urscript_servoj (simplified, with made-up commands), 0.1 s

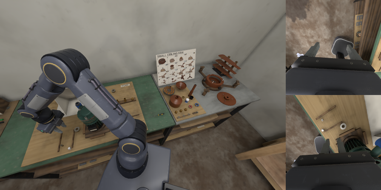R joints -8 37 -5 94 -19 50 10, 503 -183 187, 3 4 -100, 10 -99 -4, 25. L joints -34 32 -77 86 16 73 -26, 436 400 324, 0 -1 -100, 26 -96 1, 92. Torso joints 565. Base. Head -76 52. Camera -9 -73 792, 14 -60 -78, -97 -24 0
right: servoj([-0.1437, 0.6380, -0.0938, 1.6490, -0.3315, 0.8776, 0.1774])
right: rq_move(197)
left: servoj([-0.5874, 0.5546, -1.3472, 1.5048, 0.2825, 1.2819, -0.4464])
left: rq_move(41)
set_torso([0.565])
set_base([0.000, 0.000, 0.0000])
set_head([-1.3334, 0.9008])

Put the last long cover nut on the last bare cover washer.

right: servoj([-0.1137, 0.7159, -0.0258, 1.6104, -0.3997, 0.8589, -0.0573])
set_base([0.000, 0.000, 0.0004])
